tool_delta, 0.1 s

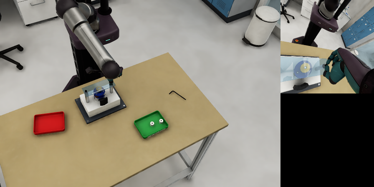R -86 1098 889, 0 100 -2, 2 2 100, 0, tips 17 36 106, 19 55 108, 7 45 63, -10 43 56, -22 42 51. Base. Camera 1255, 4 80 60, 100 -5 0

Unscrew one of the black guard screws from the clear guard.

R502500501498500487502t500497500i500503500m500500500r500500500l500500500 B500500500
